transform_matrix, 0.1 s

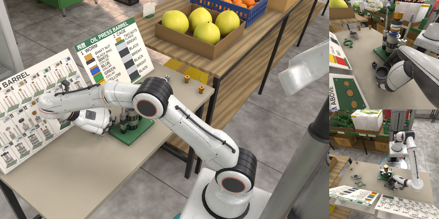R 659 -123 22, 18 -46 -87, -93 -37 0, 31, tips 21 29 176, 22 101 178, 9 61 95, -14 57 85, -30 58 76. Base. Camera 73 635 959, 27 -69 -67, -91 -41 6
matrix: 0.319 -0.930 0.184 0.659 -0.808 -0.368 -0.460 -0.123 0.495 -0.002 -0.869 0.022; gripper: 0.031; thumb: 0.021 0.029 0.176; index: 0.022 0.101 0.178; middle: 0.009 0.061 0.095; ring: -0.014 0.057 0.085; little: -0.030 0.058 0.076
base: 0.000 0.000 0.000

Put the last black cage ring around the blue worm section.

matrix: 0.319 -0.930 0.183 0.659 -0.808 -0.368 -0.460 -0.122 0.495 -0.002 -0.869 0.030; gripper: 0.016; thumb: 0.023 0.057 0.170; index: 0.025 0.074 0.171; middle: 0.009 0.062 0.091; ring: -0.014 0.058 0.082; little: -0.030 0.059 0.073
